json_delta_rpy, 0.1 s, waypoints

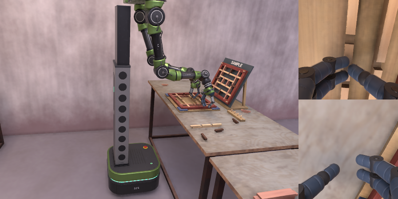R 529 -298 74, 0 0 -100, -46 89 0, 23, tips 0 -21 145, 12 19 147, -12 19 147. L 551 -13 43, 0 0 -100, 100 -1 0, 0, tips 0 8 143, 12 -7 145, -12 -6 146. Base. Camera -296 -1723 677, 23 91 -34, 97 -22 5

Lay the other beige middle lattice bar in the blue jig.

{"right": {"position": {"x": 0.1, "y": -0.2, "z": -0.3}, "rotation": {"roll": 0.1, "pitch": -0.1, "yaw": -0.6}, "thumb": {"thumb_x": 0.0, "thumb_y": -0.1, "thumb_z": 0.0}, "index": {"index_x": 0.0, "index_y": 0.1, "index_z": 0.0}, "middle": {"middle_x": 0.0, "middle_y": -0.1, "middle_z": 0.1}}, "left": {"position": {"x": 0.3, "y": -0.7, "z": -0.8}, "rotation": {"roll": 0.1, "pitch": 0.4, "yaw": 0.1}, "grip": 0.19, "thumb": {"thumb_x": 0.0, "thumb_y": 13.6, "thumb_z": 1.8}, "index": {"index_x": 0.0, "index_y": -12.3, "index_z": 0.7}, "middle": {"middle_x": 0.0, "middle_y": -14.3, "middle_z": 1.8}}, "base": {"forward": -0.1, "left": 0.2, "turn_left": 0.0}}
